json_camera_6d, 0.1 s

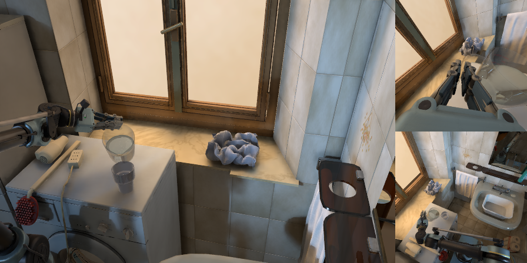R -323 -35 1351, 85 7 53, 21 86 -46, 10. Camera 880, -1 -84 -55
{"arm": {"position": [-0.323, -0.035, 1.351], "rotation": [0.486, -0.498, -0.718, 0.211, 0.864, -0.456], "gripper": 0.010}}

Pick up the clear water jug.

{"arm": {"position": [-0.323, -0.037, 1.346], "rotation": [0.481, -0.498, -0.721, 0.208, 0.864, -0.458], "gripper": 0.000}}
